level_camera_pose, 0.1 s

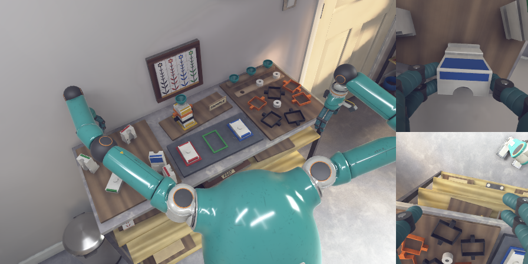R 454 935 807, 0 100 1, -73 1 -68, 99, tips 0 -59 145, 12 57 147, -12 57 147. L -553 997 854, 0 100 0, -75 0 -66, 52, tips 0 37 145, 12 -32 146, -12 -32 146. Base. Camera 1117, -6 77 64, 100 8 0
R613734452500600501427501432099t500500500i500500500m500500500 L362749464500600500425500434052t500500500i500500500m500500500 B500500500

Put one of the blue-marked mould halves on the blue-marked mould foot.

R614734452500600501427501432099 L364741464500600500418500442037t500469490i500525493m500525493
